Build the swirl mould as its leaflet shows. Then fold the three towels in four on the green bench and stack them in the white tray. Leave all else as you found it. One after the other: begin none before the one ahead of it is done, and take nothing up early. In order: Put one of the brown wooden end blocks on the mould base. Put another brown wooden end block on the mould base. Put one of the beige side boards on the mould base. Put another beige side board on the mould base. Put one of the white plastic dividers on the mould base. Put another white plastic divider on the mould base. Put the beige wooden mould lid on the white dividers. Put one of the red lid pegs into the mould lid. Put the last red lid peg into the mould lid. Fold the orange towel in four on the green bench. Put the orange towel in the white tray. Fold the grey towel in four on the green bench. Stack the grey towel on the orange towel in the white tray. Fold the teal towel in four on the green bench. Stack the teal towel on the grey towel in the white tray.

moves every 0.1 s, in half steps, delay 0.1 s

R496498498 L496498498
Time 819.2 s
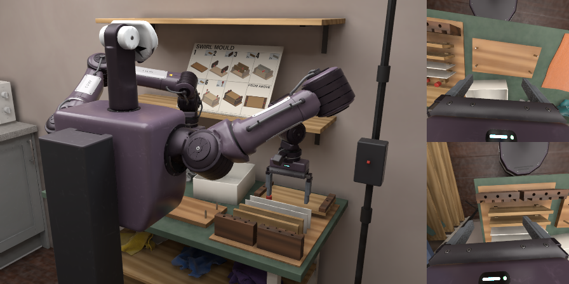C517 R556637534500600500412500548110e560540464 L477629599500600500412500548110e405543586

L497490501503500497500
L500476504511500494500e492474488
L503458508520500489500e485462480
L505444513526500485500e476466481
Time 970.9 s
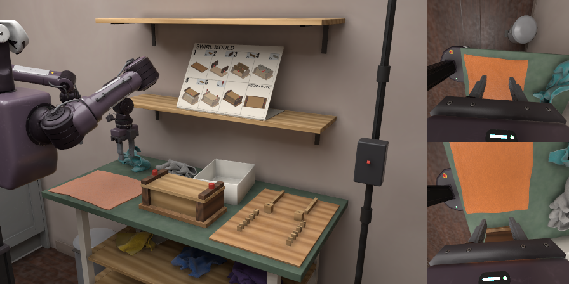C517 R410640636500600500553500585050e440545572 L344639675500600500553500585049e278550648

hold
hold
R502514495 L502514495
R503530493 L501530492
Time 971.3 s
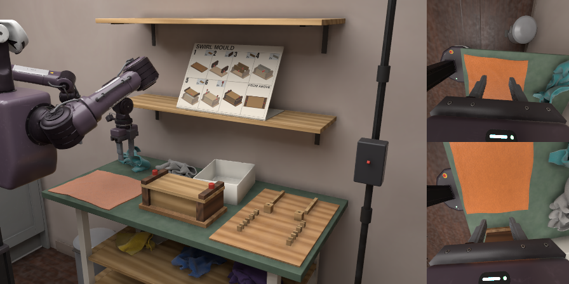C517 R410640636500600500553500585050e440545572 L344639675500600500553500585049e277550648

R504546491 L502546490500498500500
R504556491500498500497 L505558489500498500497
R504562491 L505562489
R504562491 L504562491
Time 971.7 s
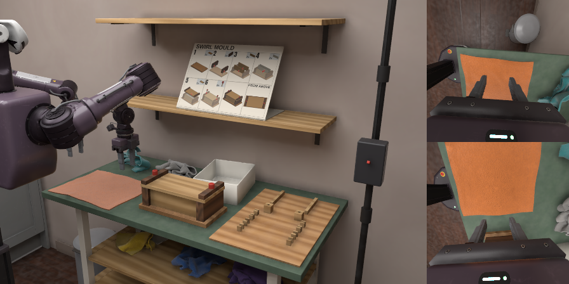C517 R410649634500600500552500585050e441550573 L345649673500600499552501585049e279555650

R501560492502498501500 L501562492503498499500e516526509
R501560492502498501496 L501562492e520526509
R502562495 L501560494
R502560496 L502560496500498500500
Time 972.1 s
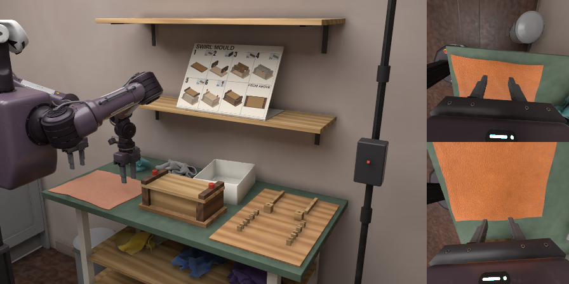C517 R411665633500600500551500586045e442557576 L346665672500600500551500586046e282561652

R500556496500498500500 L501556498
R499546497 L499548497
R501534498 L499534497
R500522496 L499522497
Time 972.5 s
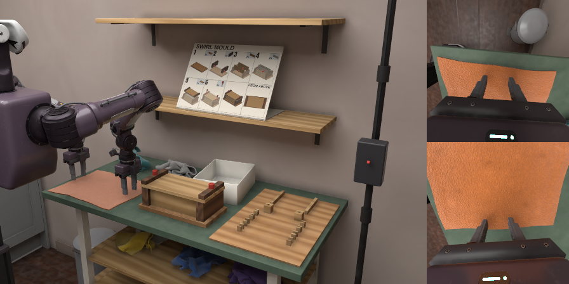C517 R411676633500600500551500586045e442565579 L346676672499600500551501586046e285567654

R499510497 L500510496
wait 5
R501498498
hold
hold
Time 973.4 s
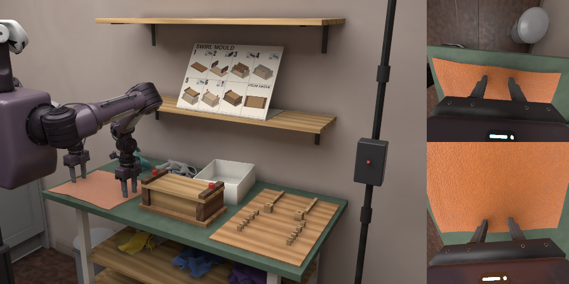C517 R411680633500600500551500586045e441567580 L346680671500600500551500586046e286569654

hold
R501500498 L499502497
R501504498 L499504497
R499506497 L499504497
R500504496 L499504497500500500497
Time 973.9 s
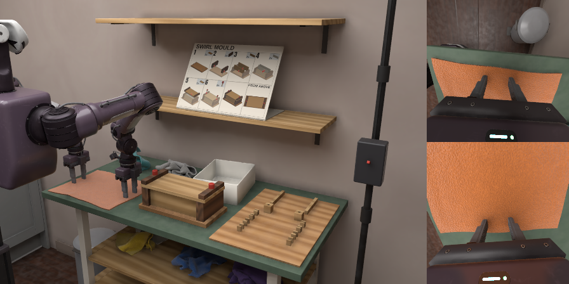C517 R411680633500600500551500586045e441567580 L346680671500600500551500586046e286570654

R500506496
L501502498
L501504498500500500508
hold
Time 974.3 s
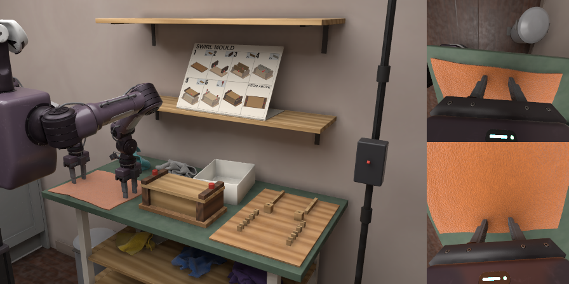C517 R411680633500600500551500586045e441567580 L346681672500600500551500586044e286570654

L499504497
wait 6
R500504496500500500495 L499504497500500500496
hold
hold
hold
hold
